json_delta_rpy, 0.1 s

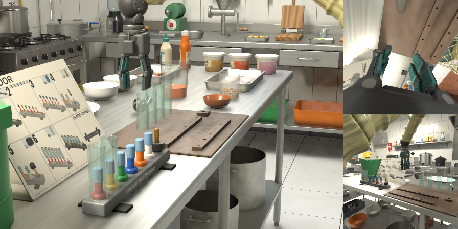R 798 -344 1071, -1 1 -100, -92 39 1, 55. Base. Camera 803 1325 1388, -6 -97 -24, -100 7 -1

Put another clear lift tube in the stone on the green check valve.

{"arm": {"position": {"x": -3.1, "y": -23.4, "z": -0.1}}}
